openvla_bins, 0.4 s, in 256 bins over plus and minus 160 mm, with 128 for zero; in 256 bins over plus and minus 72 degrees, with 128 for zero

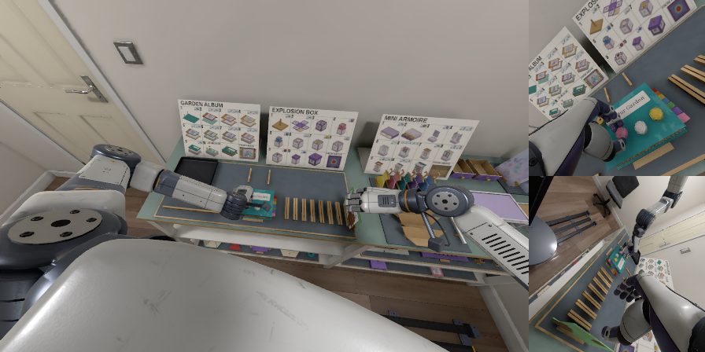R 326 109 593, 6 25 97, -99 -8 8, 60, tips 15 9 125, 21 84 125, 4 84 125, -12 85 122, -27 87 109. L -69 118 761, 0 57 82, -11 81 -57, 17, tips 15 -31 124, 24 -63 125, 7 -61 125, -10 -41 61, -21 -40 55. Base. Head 21 55. Camera 770, 0 -58 -82

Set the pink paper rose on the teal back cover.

128 128 128 128 128 128 158 128 128 128 128 128 128 128 128 128 128 128 128 128 128 128 127 132 135 128 128 128 3 128 128 128 128 128 128 128 128 128 128 128 128 128 128 128 128 128 128 128 128
